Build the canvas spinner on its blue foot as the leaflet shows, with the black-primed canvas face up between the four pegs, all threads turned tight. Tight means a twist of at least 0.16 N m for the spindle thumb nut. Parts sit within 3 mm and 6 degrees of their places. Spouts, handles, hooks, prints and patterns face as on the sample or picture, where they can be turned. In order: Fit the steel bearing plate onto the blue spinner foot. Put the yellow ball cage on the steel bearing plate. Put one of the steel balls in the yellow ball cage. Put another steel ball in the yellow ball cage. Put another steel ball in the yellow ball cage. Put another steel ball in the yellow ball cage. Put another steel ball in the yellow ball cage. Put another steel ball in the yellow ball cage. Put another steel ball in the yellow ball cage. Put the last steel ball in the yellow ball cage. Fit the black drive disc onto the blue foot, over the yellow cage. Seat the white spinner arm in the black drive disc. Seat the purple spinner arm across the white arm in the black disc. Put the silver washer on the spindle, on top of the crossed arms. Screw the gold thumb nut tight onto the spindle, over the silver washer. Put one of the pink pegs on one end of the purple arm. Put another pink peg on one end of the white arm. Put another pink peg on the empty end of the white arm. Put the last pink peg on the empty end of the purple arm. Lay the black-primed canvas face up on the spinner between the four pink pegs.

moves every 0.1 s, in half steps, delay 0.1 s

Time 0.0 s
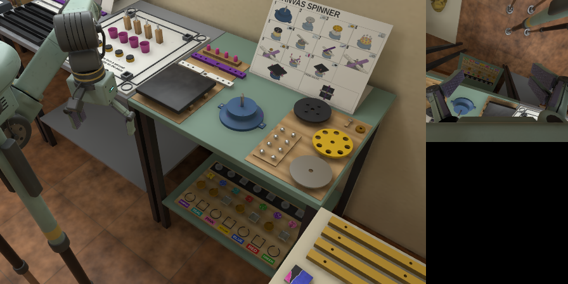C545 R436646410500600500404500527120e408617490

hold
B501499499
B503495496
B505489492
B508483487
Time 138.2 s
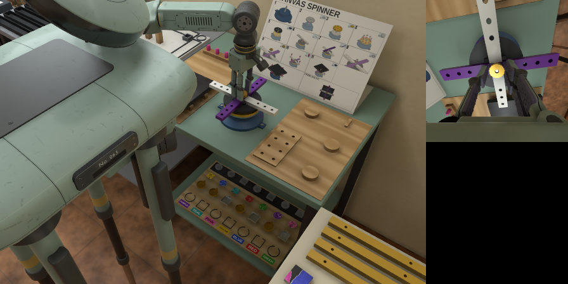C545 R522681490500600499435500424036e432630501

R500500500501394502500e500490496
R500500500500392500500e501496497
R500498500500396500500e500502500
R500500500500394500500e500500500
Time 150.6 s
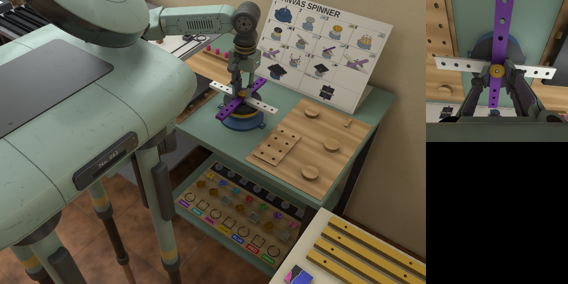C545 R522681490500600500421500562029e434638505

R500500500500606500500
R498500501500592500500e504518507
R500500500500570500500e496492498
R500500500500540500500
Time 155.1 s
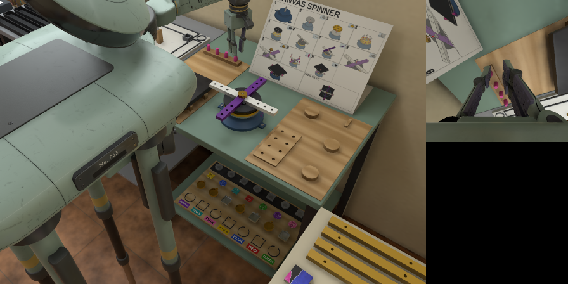C545 R520683556500600499413500450023e446632505

R498518539503464501500
R498520539503464501500
R499524536500464500500
R500528523500474500500
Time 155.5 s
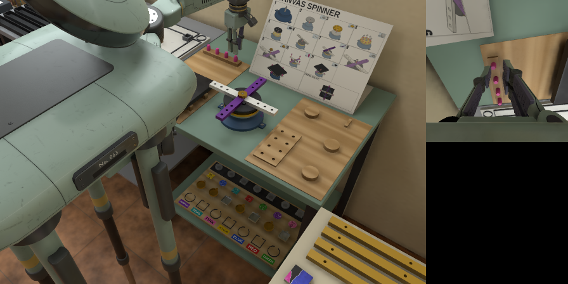C545 R520687565500600500430500428023e451635507

R500528512502482499500
R500518504
hold
hold
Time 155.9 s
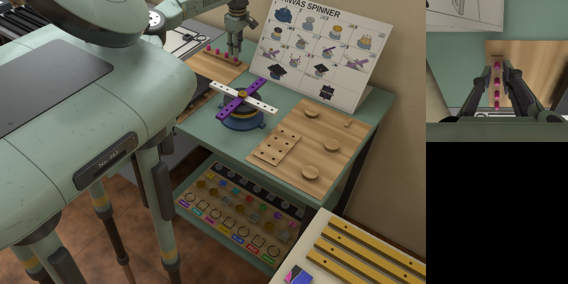C545 R520691567500600500439500421023e452637508

hold
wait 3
R500512500
R498524501
R498528501
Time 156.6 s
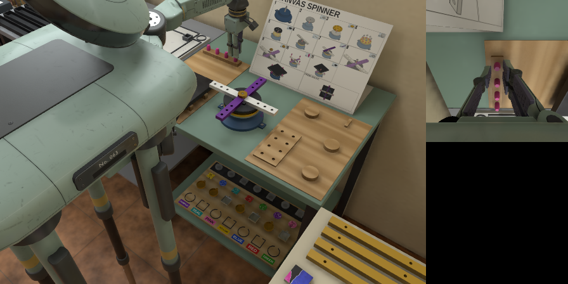C545 R520693567500600500438500421023e452638508

R498524501
R500518500
R500512500
R500508500
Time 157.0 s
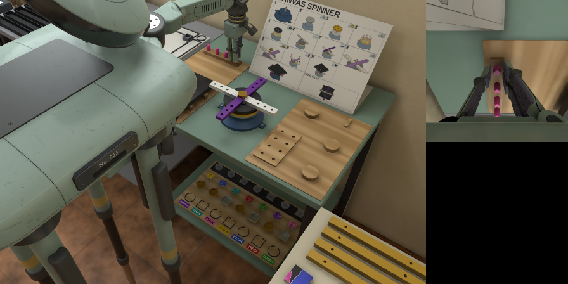C545 R520698567500600500439500421023e451640508

hold
hold
R502498499500500500484
hold
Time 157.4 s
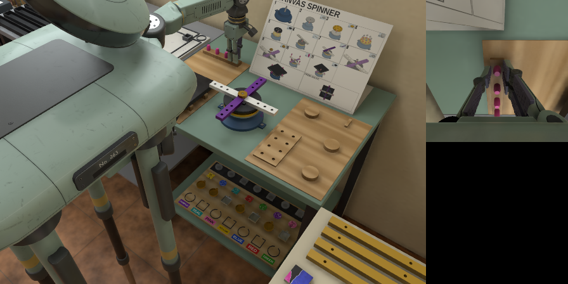C545 R520698567500600500439500421023e451641509

R500500500
hold
hold
hold
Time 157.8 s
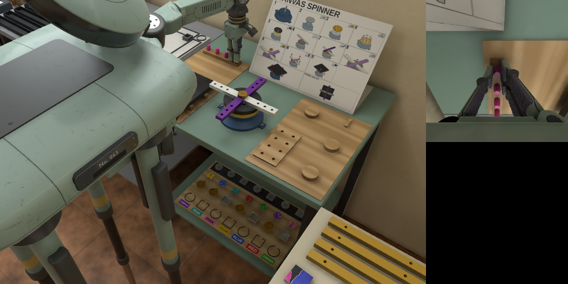C545 R520698567500600500439500421014e451640508

hold
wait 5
R500480500
R501456494
R510440470
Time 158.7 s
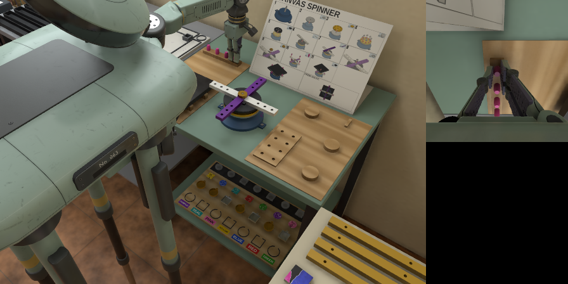C545 R520697567500600500439500421014e451640508

R518436446
R526442429
R529450418498500501500
R531456410e489478490
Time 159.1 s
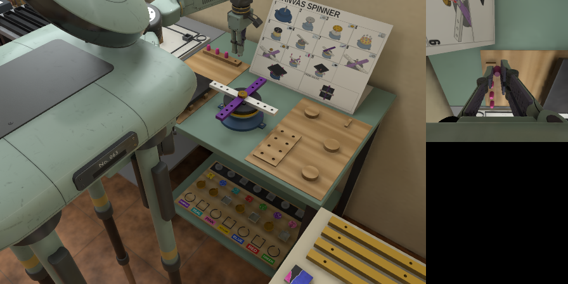C545 R523684557501600501439501421014e449632506

R533460409e493486493
R533466406
R533472406e502492496
R535474402e507504503
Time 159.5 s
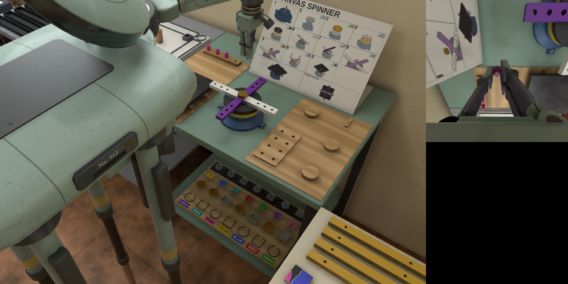C545 R530675537500600501439500421014e447627503

R533482406
R530494415
R524508433
R518518461
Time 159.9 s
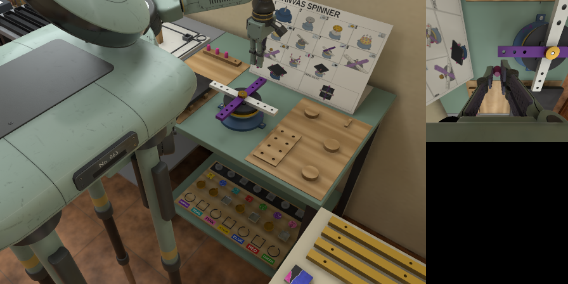C545 R537671517500600501439500421014e449626503

R506524487
R501516497499500498500
R500506500
hold
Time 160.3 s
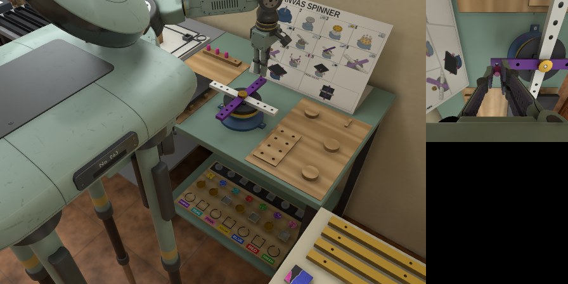C545 R539675512500600500439500421014e449627503

hold
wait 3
R500512500
R500522500
R499522503
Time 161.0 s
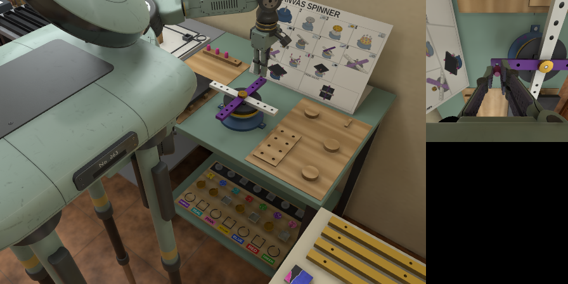C545 R539676512501600500439500421014e449627504

R499518503
R500516500
R500518500
R500520500
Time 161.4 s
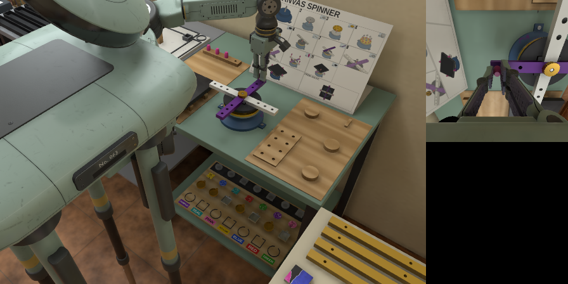C545 R539680512501600500439500421014e449629504

R500522500
R500520500
hold
hold
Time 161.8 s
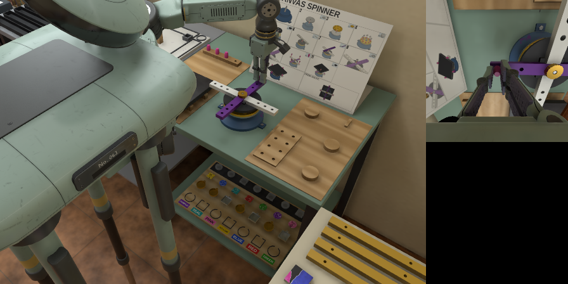C545 R539682512501600500439501421014e449630505

R498510501
R498504501
R500500500
R500496500
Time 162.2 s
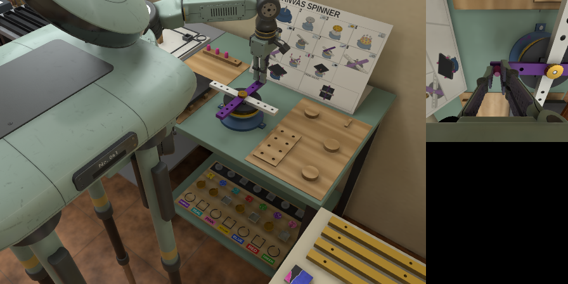C545 R539682512501600500439501421014e449630505

hold
hold
hold
hold
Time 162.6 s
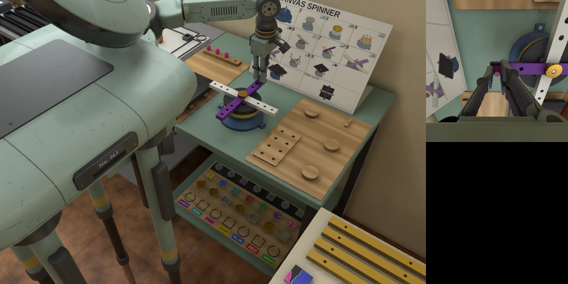C545 R539681512501600500439500421014e449630504

hold
R500500500500500500510
R500500500500500500508
hold
hold
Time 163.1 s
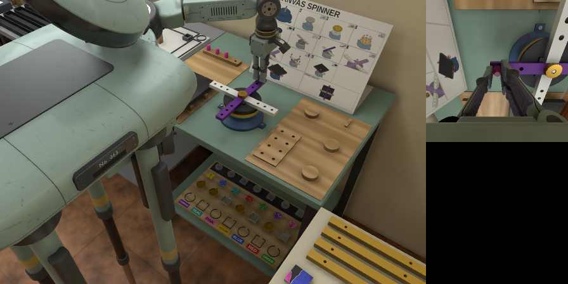C545 R539681512501600500439501421018e449629504

hold
hold
R500478500
R498458501
R494456513
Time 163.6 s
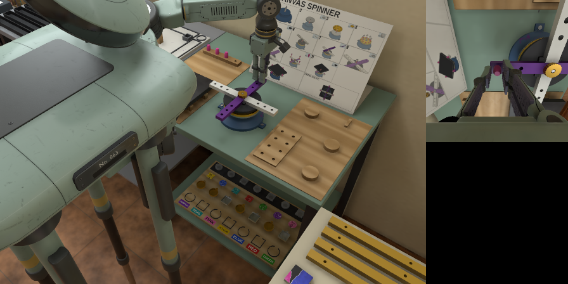C545 R539680512501600500439500421022e449629504

R488468529
R476484555
R463496577
R456506591
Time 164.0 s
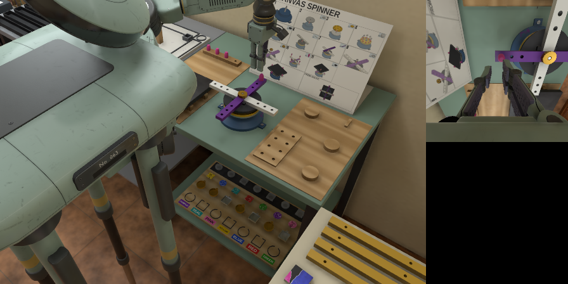C545 R536672518501600500438500421022e448627503

R459512592
R457518593501500502500
R456522596
R458524595
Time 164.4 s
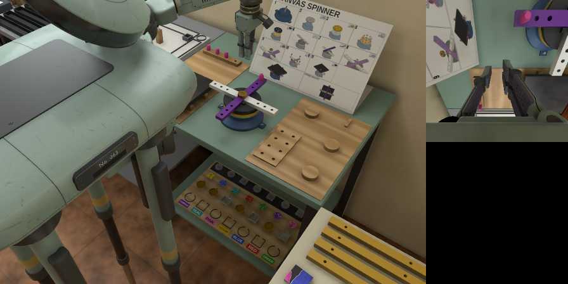C545 R527675538500600500439500421022e445631505

R459526592
R457530593
R460534591
R464540582
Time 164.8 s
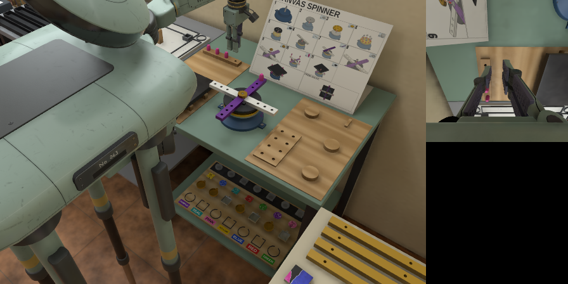C545 R517680559500600499439499421022e446636507

R470542569
R482540542
R493534519
R500520504
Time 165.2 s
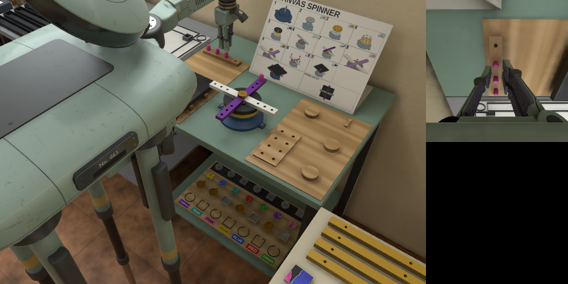C545 R511689573500600499439500421022e450642509

hold
R502500499
hold
R500500500
